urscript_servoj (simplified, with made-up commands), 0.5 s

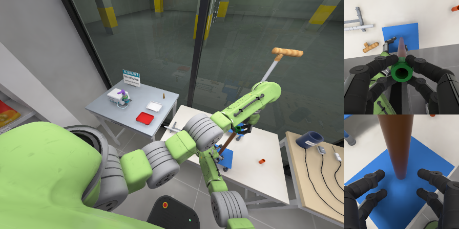R joints -28 -3 50 23 113 75 -19, 564 -128 834, 47 -47 -74, -71 -71 0, 51, tips 19 -34 147, 18 33 147, -18 34 147, -18 -34 147. L joints -34 53 38 13 48 -131 163, 586 -146 1146, 1 -1 -100, -15 -99 1, 10, tips 19 13 146, 18 -13 146, -18 -13 146, -18 14 146. Torso joints 833. Base. Camera 104 32 1677, 60 28 -75, 42 -91 0
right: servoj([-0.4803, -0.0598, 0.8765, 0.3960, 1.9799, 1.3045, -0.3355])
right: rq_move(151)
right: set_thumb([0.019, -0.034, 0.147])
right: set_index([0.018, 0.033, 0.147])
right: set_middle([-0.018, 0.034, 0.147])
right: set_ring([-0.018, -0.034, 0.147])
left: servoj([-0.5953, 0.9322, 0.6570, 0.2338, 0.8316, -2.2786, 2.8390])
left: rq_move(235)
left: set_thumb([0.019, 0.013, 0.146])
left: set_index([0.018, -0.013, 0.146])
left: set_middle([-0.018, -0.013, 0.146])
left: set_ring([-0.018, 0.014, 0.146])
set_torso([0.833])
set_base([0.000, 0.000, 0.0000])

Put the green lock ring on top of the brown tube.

right: servoj([-0.4812, -0.0622, 0.8787, 0.3971, 1.9793, 1.3060, -0.3358])
right: rq_move(150)
right: set_index([0.018, 0.034, 0.147])
left: servoj([-0.5919, 0.9179, 0.6582, 0.2418, 0.8320, -2.2716, 2.8231])
left: rq_move(255)
left: set_thumb([0.018, 0.006, 0.143])
left: set_index([0.019, -0.003, 0.143])
left: set_middle([-0.017, -0.004, 0.143])
left: set_ring([-0.017, 0.003, 0.142])
set_base([0.000, 0.000, 0.0002])
